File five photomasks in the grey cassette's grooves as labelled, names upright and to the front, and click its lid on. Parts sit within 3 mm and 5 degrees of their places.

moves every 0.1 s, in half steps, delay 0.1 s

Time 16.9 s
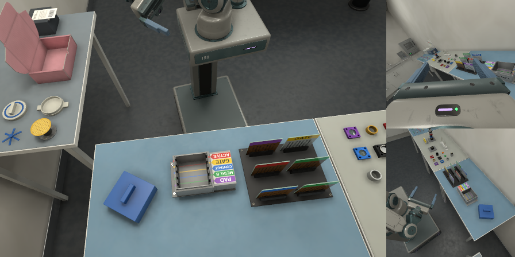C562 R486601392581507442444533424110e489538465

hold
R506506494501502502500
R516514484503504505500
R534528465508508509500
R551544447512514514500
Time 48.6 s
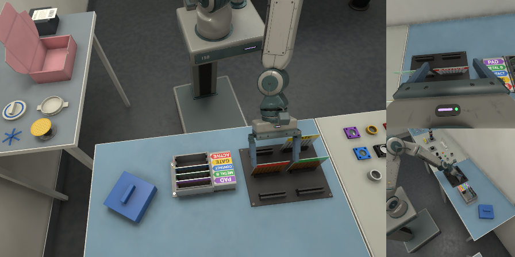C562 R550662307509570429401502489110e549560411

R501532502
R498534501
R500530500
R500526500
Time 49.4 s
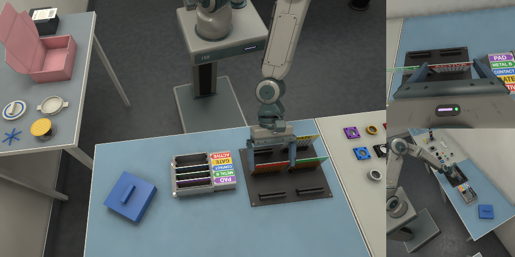C562 R550672307509570429401501489110e555567408

hold
hold
hold
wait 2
R500484500
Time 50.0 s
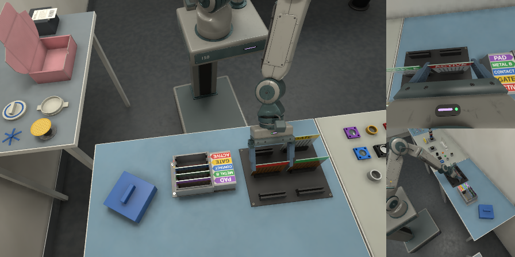C562 R550672307509570429401501489101e555567408

R500462500
R498432501
R494410502
R478404503
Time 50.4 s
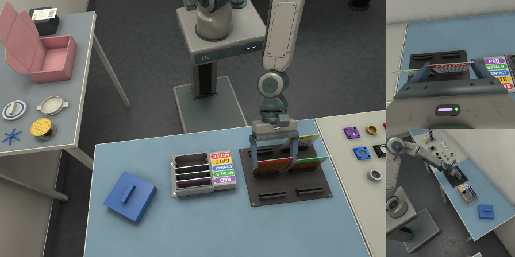C562 R550662307509570429401501489101e550561411

R453412505
R425440509
R405466513
R395488515
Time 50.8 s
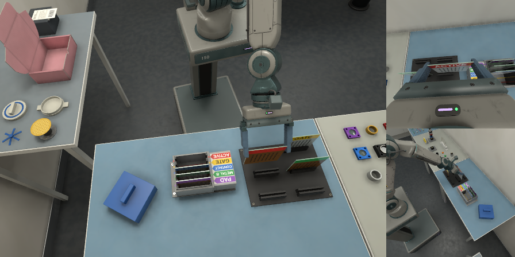C562 R538646309508570429401501489101e530550417

R392498514
R390502515
R390500515e419494508
R389500514e418498511
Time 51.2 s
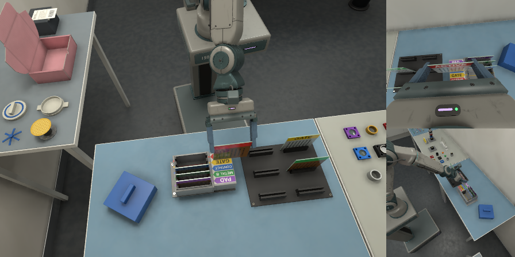C562 R516645312509570429401501489101e514546419

R391502513e423502510
R398512513e441506505
R412520513e461508495
R443530509e481510486
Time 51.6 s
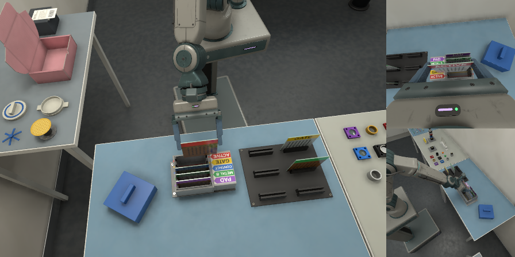C562 R497646314509570429401501488101e498547421

R473532503499502503500e497510481
R494524502e503508486
Re503504493
hold
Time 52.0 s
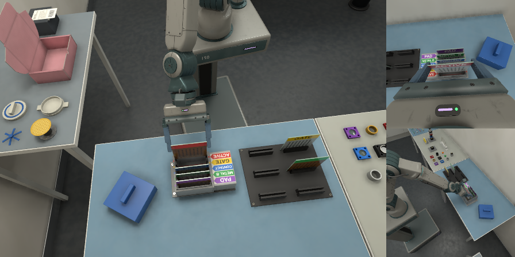C562 R489652315507570429401499489101e496549417

hold
hold
R500506500501498497500
R500514500
R497520499
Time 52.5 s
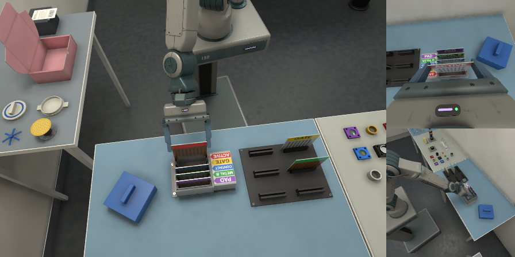C562 R489652315508570429401500489101e496549417

R500524500
R503526501
R501528502
R500538500
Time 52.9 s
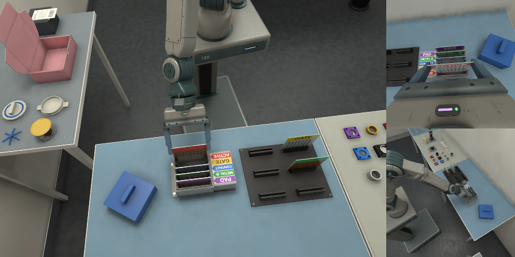C562 R489657315509570429401501488101e497551414

R500546500
R501548502
R501544502
R501534502
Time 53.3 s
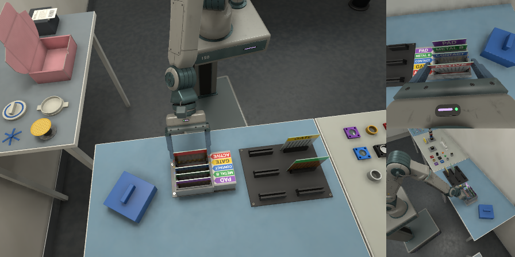C562 R489666315509570429401501489101e499555407

R500522500
R500510500
R500504500
hold
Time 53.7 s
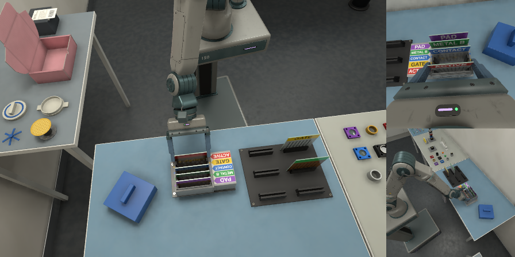C562 R489671315508570429401500489101e500558403

hold
R500504500502500499510
hold
hold
